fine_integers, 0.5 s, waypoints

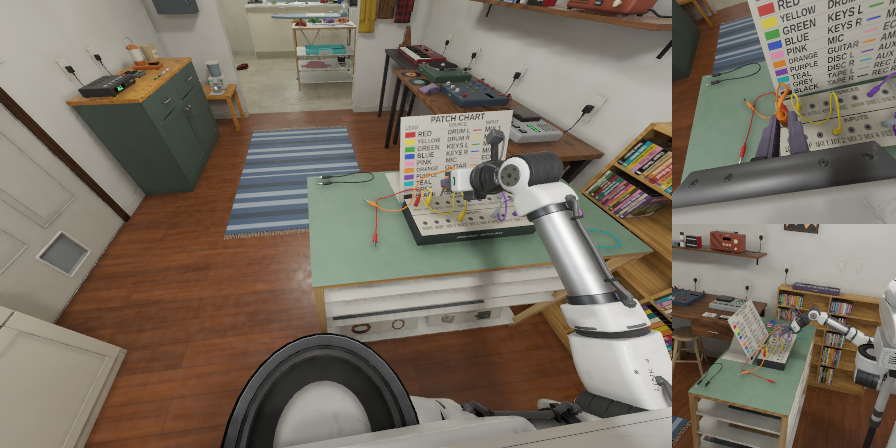R 688 -368 982, 75 2 -66, 2 -100 0, 12. Base. Camera 248 -10 1356, 66 -8 -75, -12 -99 0
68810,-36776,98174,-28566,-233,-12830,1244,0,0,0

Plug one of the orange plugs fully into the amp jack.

67729,-39440,89295,-28658,-182,-12800,0,-5,1,0
